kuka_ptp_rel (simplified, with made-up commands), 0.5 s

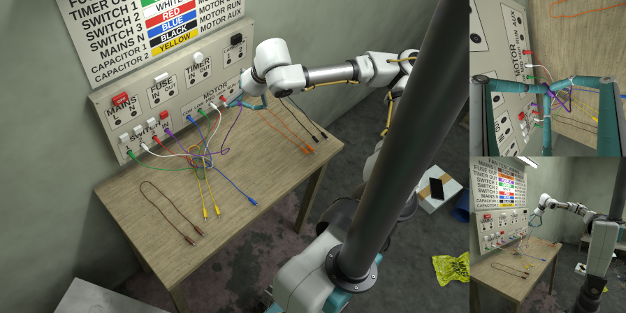R joints 115 66 -97 131 80 -81 -82, 589 -264 220, 44 2 -90, -76 54 -36, 8, tips 0 -7 165, 10 5 167, -11 5 167. Torso joints 287. Base. Camera -17 295 1036, 44 -41 -80, -66 -75 1

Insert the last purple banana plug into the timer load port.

PTP_REL {A1 -7.98, A2 -1.42, A3 -2.15, A4 -7.96, A5 -21.71, A6 18.35, A7 -10.38}
GRIP(0.0)
SET_thumb({thumb_x 0.0, thumb_y -0.6, thumb_z 1.3})
